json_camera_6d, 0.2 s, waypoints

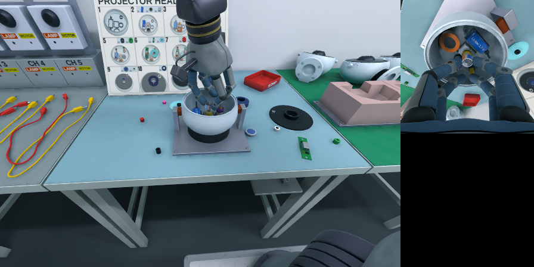R 33 -90 407, 17 57 80, -76 -45 48, 17, tips 19 -16 147, 18 17 147, -18 11 146, -18 -10 145. Base. Head -4 43. Camera 1071, 0 -73 -68
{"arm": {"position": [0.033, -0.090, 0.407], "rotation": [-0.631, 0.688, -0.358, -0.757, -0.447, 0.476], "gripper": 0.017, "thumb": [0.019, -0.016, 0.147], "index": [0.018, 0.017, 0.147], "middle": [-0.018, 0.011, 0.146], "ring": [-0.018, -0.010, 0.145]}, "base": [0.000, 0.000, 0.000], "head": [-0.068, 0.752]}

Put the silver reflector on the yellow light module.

{"arm": {"position": [0.033, -0.086, 0.411], "rotation": [-0.632, 0.687, -0.357, -0.757, -0.449, 0.475], "gripper": 0.002, "thumb": [0.019, -0.011, 0.145], "index": [0.018, 0.011, 0.145], "middle": [-0.018, 0.011, 0.146], "ring": [-0.018, -0.010, 0.145]}, "base": [0.000, 0.000, 0.000], "head": [-0.070, 0.752]}
